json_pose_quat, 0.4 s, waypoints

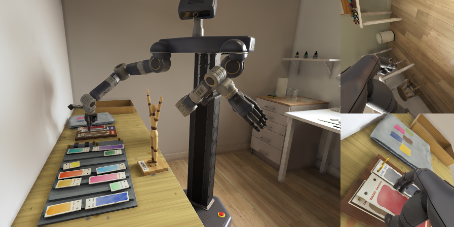R 294 -634 69, -2 -3 -100, -61 -79 3, 51, tips 16 13 124, 24 79 126, 7 79 125, -10 41 61, -22 40 56. L 199 341 276, -70 29 -65, -58 -76 29, 96, tips 15 12 123, 21 -106 124, 4 -106 125, -13 -107 122, -28 -104 102. Base. Camera 1071 516 533, -80 -53 -27, -55 83 1
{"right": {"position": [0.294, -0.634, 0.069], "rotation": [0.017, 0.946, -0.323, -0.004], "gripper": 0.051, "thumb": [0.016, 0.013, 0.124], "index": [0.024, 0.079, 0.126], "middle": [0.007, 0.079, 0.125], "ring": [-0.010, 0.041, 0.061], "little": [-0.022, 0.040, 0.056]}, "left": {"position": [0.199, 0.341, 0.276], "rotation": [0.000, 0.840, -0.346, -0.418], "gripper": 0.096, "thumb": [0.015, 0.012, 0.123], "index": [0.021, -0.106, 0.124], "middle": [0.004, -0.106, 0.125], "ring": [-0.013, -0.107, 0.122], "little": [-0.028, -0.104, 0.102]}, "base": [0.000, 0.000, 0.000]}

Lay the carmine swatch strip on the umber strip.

{"right": {"position": [0.293, -0.634, 0.063], "rotation": [0.018, 0.948, -0.317, -0.009], "gripper": 0.037, "thumb": [0.015, 0.017, 0.124], "index": [0.023, 0.078, 0.125], "middle": [0.007, 0.077, 0.126], "ring": [-0.010, 0.040, 0.062], "little": [-0.021, 0.040, 0.056]}, "left": {"position": [0.200, 0.342, 0.276], "rotation": [0.000, 0.840, -0.348, -0.417]}, "base": [0.000, 0.000, -0.001]}
